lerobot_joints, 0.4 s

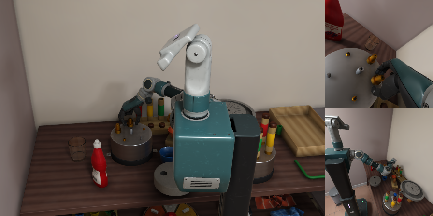R joints -33 52 49 76 85 -64 -48, 306 -643 952, 0 0 -100, 100 5 0, 39, tips 15 20 124, 24 74 126, 6 74 125, -10 40 66, -22 39 59. Torso joints 827. Base. Camera 128 1001 2010, 1 -86 -51, -100 -2 1
{"j1.pos": -33.2, "j2.pos": 52.4, "j3.pos": 48.5, "j4.pos": 76.4, "j5.pos": 84.9, "j6.pos": -63.7, "j7.pos": -48.4, "grip.pos": 41, "thumb_x.pos": 15.2, "thumb_y.pos": 19.5, "thumb_z.pos": 124.2, "index_x.pos": 23.6, "index_y.pos": 73.6, "index_z.pos": 125.8, "middle_x.pos": 5.9, "middle_y.pos": 73.7, "middle_z.pos": 125.1, "ring_x.pos": -10.0, "ring_y.pos": 40.3, "ring_z.pos": 65.9, "little_x.pos": -21.6, "little_y.pos": 39.2, "little_z.pos": 59.5, "t1.pos": 826.9, "forward.pos": 0.0, "left.pos": 0.0, "turn_left.pos": 0.0}

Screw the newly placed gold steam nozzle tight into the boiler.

{"j1.pos": -13.0, "j2.pos": 64.9, "j3.pos": 27.9, "j4.pos": 50.3, "j5.pos": 99.4, "j6.pos": -88.2, "j7.pos": -97.5, "grip.pos": 39, "thumb_x.pos": 15.2, "thumb_y.pos": 21.1, "thumb_z.pos": 124.2, "index_x.pos": 23.5, "index_y.pos": 71.1, "index_z.pos": 125.3, "middle_x.pos": 5.9, "middle_y.pos": 72.1, "middle_z.pos": 125.1, "ring_x.pos": -10.0, "ring_y.pos": 40.3, "ring_z.pos": 65.5, "little_x.pos": -21.4, "little_y.pos": 39.2, "little_z.pos": 59.7, "t1.pos": 826.9, "forward.pos": 0.0, "left.pos": -0.1, "turn_left.pos": 0.0}
